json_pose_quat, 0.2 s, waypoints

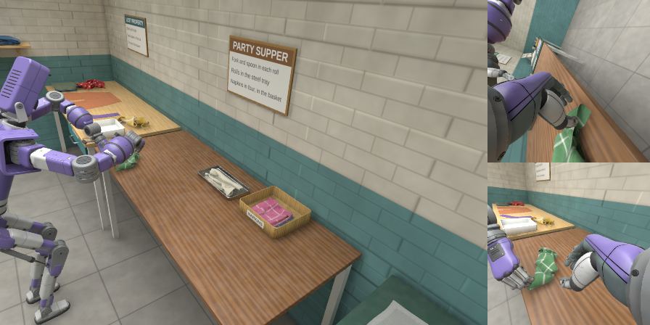R 561 -200 174, -10 51 -86, 87 46 17, 26, tips 15 26 124, 21 67 126, 4 68 125, -13 68 122. L 508 -58 58, 44 -13 -89, 28 96 0, 33, tips 15 -23 124, 21 -71 126, 4 -71 125, -12 -72 121. Base. Camera -122 -1666 937, 66 59 -46, 70 -71 7
{"right": {"position": [0.561, -0.200, 0.174], "rotation": [0.175, -0.478, -0.837, -0.203], "gripper": 0.026, "thumb": [0.015, 0.026, 0.124], "index": [0.021, 0.067, 0.126], "middle": [0.004, 0.068, 0.125], "ring": [-0.013, 0.068, 0.122]}, "left": {"position": [0.508, -0.058, 0.058], "rotation": [0.236, 0.137, 0.961, -0.036], "gripper": 0.033, "thumb": [0.015, -0.023, 0.124], "index": [0.021, -0.071, 0.126], "middle": [0.004, -0.071, 0.125], "ring": [-0.012, -0.072, 0.121]}, "base": [0.000, 0.000, 0.000]}

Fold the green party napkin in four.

{"right": {"gripper": 0.027, "thumb": [0.015, 0.025, 0.125], "middle": [0.004, 0.067, 0.125]}, "left": {"position": [0.508, -0.058, 0.057], "rotation": [0.239, 0.152, 0.958, -0.040]}}
